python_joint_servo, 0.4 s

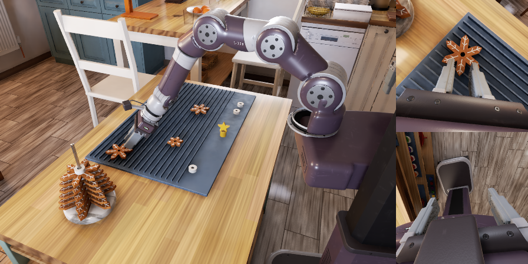R joints -21 -15 18 134 0 43 21, 256 -110 274, 0 0 -100, 0 -100 0, 94. L joints 74 53 23 76 -106 20 -46, 148 749 61, -17 59 -79, 96 29 0, 29. Torso joints 739. Base. Camera -619 405 693, 80 11 -59, 14 -99 1
right.servo_j([-0.372, -0.269, 0.319, 2.342, 0.001, 0.751, 0.370])
right.gripper.move(0.094)
left.servo_j([1.283, 0.922, 0.404, 1.334, -1.848, 0.355, -0.800])
left.gripper.move(0.029)
torso.move(0.739)
base.move(0.000, 0.000, 0.000)

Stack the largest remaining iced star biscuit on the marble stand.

right.servo_j([-0.372, -0.269, 0.319, 2.342, 0.001, 0.751, 0.371])
left.servo_j([1.289, 0.926, 0.412, 1.319, -1.865, 0.349, -0.787])
